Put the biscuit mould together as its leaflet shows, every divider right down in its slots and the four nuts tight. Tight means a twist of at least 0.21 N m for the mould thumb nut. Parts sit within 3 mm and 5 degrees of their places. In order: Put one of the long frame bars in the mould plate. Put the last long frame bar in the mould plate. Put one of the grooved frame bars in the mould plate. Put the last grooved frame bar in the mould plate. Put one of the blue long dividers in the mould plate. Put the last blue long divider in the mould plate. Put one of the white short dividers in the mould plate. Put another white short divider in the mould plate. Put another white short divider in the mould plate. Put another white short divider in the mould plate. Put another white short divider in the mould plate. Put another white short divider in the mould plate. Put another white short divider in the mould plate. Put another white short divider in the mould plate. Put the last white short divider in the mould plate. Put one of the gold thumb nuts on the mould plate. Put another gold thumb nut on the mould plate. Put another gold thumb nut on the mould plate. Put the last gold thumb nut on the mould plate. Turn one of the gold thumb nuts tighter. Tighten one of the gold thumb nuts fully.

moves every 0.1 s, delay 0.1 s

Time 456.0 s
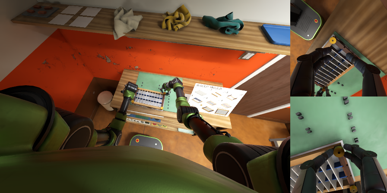C563 R554726376500600500589500455024t500479646i512520646m488519647e563637288 L470703358500600500460500592036t500527645i512474646m488474647e452654259

R500499499500501500500t500500499i500495500m500499499
R500499499500504500500t500500499i500495500
R499499499500508500500t500508498i500497499m500493498
R499499499500511500500t500519493i500490496m500485495
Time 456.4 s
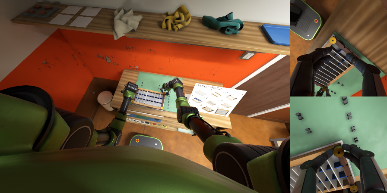C563 R554726376500600500588500453021t500479646i512516647m488518647e563637288 L470703358500600500460500592036t500527645i512474646m488474647e452654259

R499499499500512500500t500522491i500487494m500482494
R500499499500513500500i500486494m500482493
R500498498500513500500m500481493
R500498498501513500500t500522490i500485494m500479492
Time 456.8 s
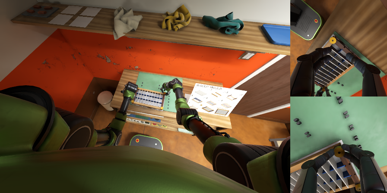C563 R554726376500600500582500443017t500482645i512515646m488517647e562639285 L470703358500600500460500592036t500527645i512474646m488474647e452654259

R500498499501513500500t500524489i500483493m500478491
R500498499501513500500t500526487i500481492m500477490
R500498499500513500500
R500498498500511501500
